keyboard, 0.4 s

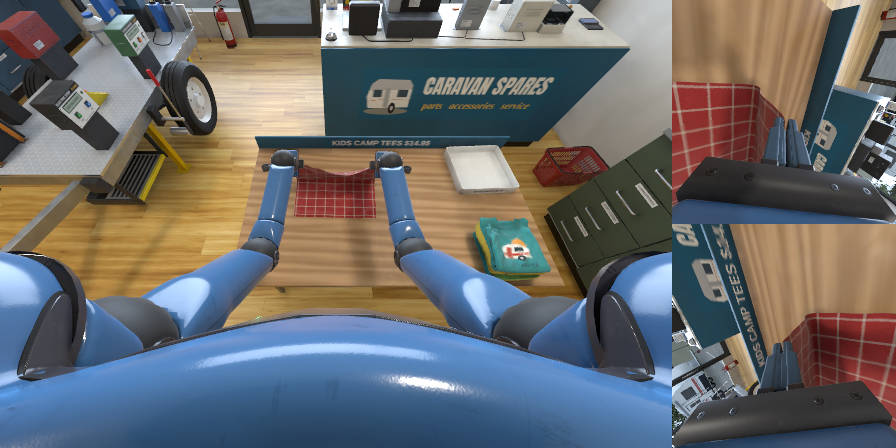R 174 718 656, 0 76 65, -1 65 -76, 2. L -167 710 655, 0 77 64, 1 -64 77, 6. Base. Head 0 62. Camera 873, 0 88 47, 100 0 0

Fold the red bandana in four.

R> a1 f14 s42 i1 x2 L> a1 f16 s41 i2 x6
